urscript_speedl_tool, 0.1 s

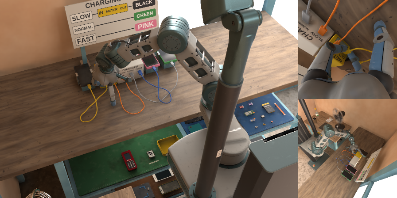R -186 1069 1075, -15 91 38, -92 2 -40, 9, tips 0 -14 156, 101 0 154, 0 14 157, -101 0 154. Base. Camera 1123, 0 74 68, 100 0 0

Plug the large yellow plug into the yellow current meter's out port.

speedl(in_tool([-0.022, -0.006, 0.010, 0.00, 0.00, 0.00]), a=5)
rq_move(255)
set_thumb([0.000, 0.000, 0.000])
set_index([0.000, 0.000, 0.000])
set_middle([0.000, 0.000, 0.000])
set_ring([0.000, 0.000, 0.000])
set_base([0.000, 0.000, 0.00])
